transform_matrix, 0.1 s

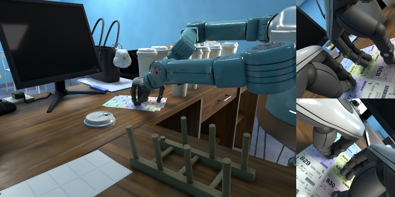R 519 -229 976, 2 -1 -100, 92 -40 2, 35, tips 15 22 124, 21 71 125, 4 72 126. L 576 -194 974, 17 -30 -94, -46 82 -35, 0, tips 14 -47 122, 22 -47 125, 5 -47 124. Camera 644 595 1242, -12 -94 -30, -99 13 0
right matrix: 0.396 0.918 0.019 0.519 0.918 -0.396 -0.012 -0.229 -0.003 0.022 -1.000 0.976; gripper: 0.035; thumb: 0.015 0.022 0.124; index: 0.021 0.071 0.125; middle: 0.004 0.072 0.126
left matrix: -0.873 -0.456 0.173 0.576 -0.487 0.818 -0.304 -0.194 -0.003 -0.350 -0.937 0.974; gripper: 0.000; thumb: 0.014 -0.047 0.122; index: 0.022 -0.047 0.125; middle: 0.005 -0.047 0.124

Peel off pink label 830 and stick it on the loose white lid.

right matrix: 0.396 0.918 0.020 0.520 0.918 -0.396 -0.011 -0.229 -0.002 0.022 -1.000 0.972; thumb: 0.015 0.022 0.125; index: 0.021 0.071 0.126
left matrix: -0.874 -0.458 0.165 0.575 -0.487 0.821 -0.298 -0.193 0.001 -0.341 -0.940 0.967; thumb: 0.020 -0.076 0.105; index: 0.018 -0.023 0.111; middle: 0.005 -0.036 0.118
